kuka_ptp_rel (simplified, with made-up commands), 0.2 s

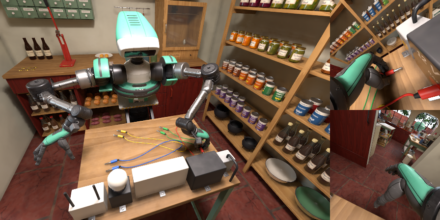R joints 81 78 -73 124 -141 109 -51, 477 -415 105, 31 -14 -94, 5 -98 17, 96, tips 15 -12 123, 21 106 124, 4 106 125, -13 107 122, -28 104 102. L joints 118 33 -127 97 -98 98 -25, 515 259 16, 5 8 -100, 9 -99 -7, 23, tips 15 -28 124, 24 -66 125, 6 -66 125, -10 -40 66, -21 -39 59. Torso joints 208. Base. Camera 980 -131 658, -77 28 -58, 30 95 5

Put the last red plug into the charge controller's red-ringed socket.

R: PTP_REL {A1 0.01, A2 0.01, A3 0.01, A4 0.05, A5 0.01, A6 0.03, A7 0.01}
L: PTP_REL {A1 0.16, A2 0.31, A3 -0.17, A4 0.58, A5 -0.41, A6 -0.20, A7 -0.14}
L: GRIP(23.8)
